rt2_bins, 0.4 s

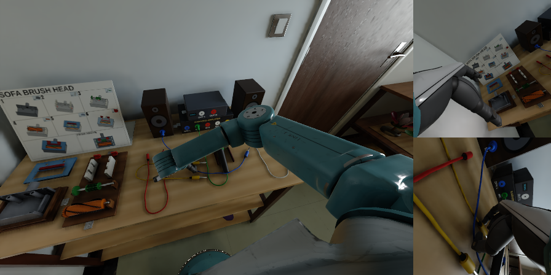R 484 -120 1, -16 -45 -88, 95 -32 0, 12, tips 17 27 106, 18 66 108, 7 43 74. L 418 379 418, 0 0 -100, -100 0 0, 96, tips 15 12 123, 21 -106 124, 4 -106 125. Base. Head -23 47. Camera 162 -31 530, 63 -27 -73, -39 -92 0

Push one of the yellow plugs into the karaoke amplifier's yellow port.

0 128 128 128 128 128 128 242 128 132 128 129 123 128 128 128 128 128 128 128 128 128 128 0 128 128 128 128 128 128 128 128 128 128 128 128 128 128
